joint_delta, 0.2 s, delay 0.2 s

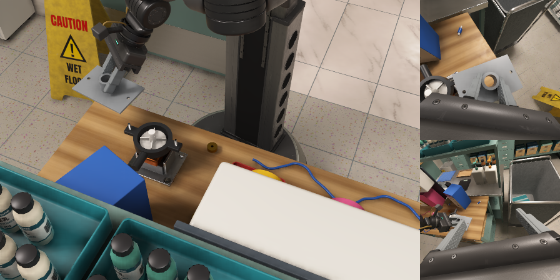R joints 20 106 12 138 -50 6 -52, 443 -374 428, 74 34 -58, 42 -91 -1, 110. L joints 100 -3 -103 110 -67 -29 -13, 489 -88 170, 47 -31 -83, -56 -83 -1, 33. Torso joints 799. Camera 1029 536 972, -51 -33 -79, -54 84 -1

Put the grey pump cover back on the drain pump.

R497503502499502501501500 L536610500589469514550467 T499
